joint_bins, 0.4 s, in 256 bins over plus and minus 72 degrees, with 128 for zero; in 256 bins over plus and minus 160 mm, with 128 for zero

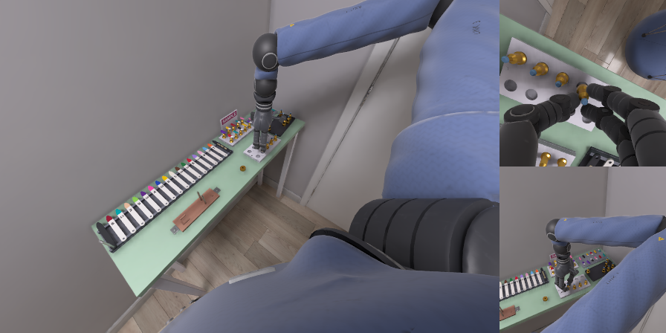R joints 121 53 -124 125 -73 11 18, 608 -319 59, -3 1 -100, -77 64 3, 3, tips 0 -14 177, 15 14 179, -15 8 177. Torso joints 600. Base. Camera 126 -39 571, 58 -27 -77, -42 -91 0

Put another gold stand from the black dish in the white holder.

128 128 128 128 128 128 128 0 128 128 128 128 128 128 128 128 128 128 128 128 128
